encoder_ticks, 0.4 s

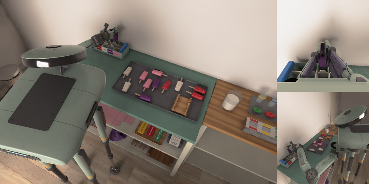R joints -63 88 76 115 -39 -49 124, 891 3 193, 94 -20 -27, -21 -98 -1, 9. Torso joints 617. Base. Camera -385 -463 1124, 60 12 -79, 22 -98 2
1327,3053,2912,3359,1602,1489,3462,9,617,0,0,2048

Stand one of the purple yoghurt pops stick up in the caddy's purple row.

1325,3035,2922,3363,1622,1493,3455,7,617,0,0,2048
